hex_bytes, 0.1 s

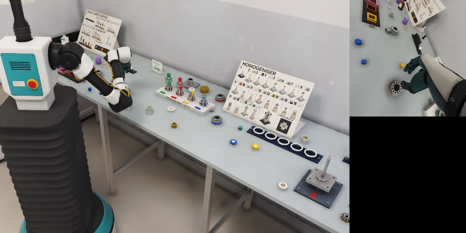R -299 913 1815, 1 100 0, -21 0 98, 29, tips 15 25 124, 24 69 126, 6 69 125, -10 40 66, -22 39 60. Base. Camera 1017, 1 55 84, 100 -2 0

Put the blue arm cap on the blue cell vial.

9288378468017EF71AB17800800800800800800800800800800800800800800800800800800
